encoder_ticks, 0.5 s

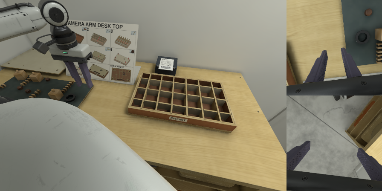R joints 125 82 -106 123 -76 103 -106, 335 -368 162, 0 0 -100, 53 85 0, 128. L joints 76 108 -69 116 98 -95 39, 272 511 114, -1 -1 -100, -49 87 -1, 38. Torso joints 354. Base. Head 41 46. Camera 130 53 464, 52 46 -72, 66 -75 0
3465,2986,844,3445,1182,3217,836,128,2918,3278,1259,3371,3161,964,2491,38,354,0,0,2048,2518,2571

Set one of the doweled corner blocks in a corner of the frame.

3464,2986,843,3446,1180,3216,837,128,2932,3414,1201,3196,3151,975,2179,38,355,0,0,2048,2518,2571
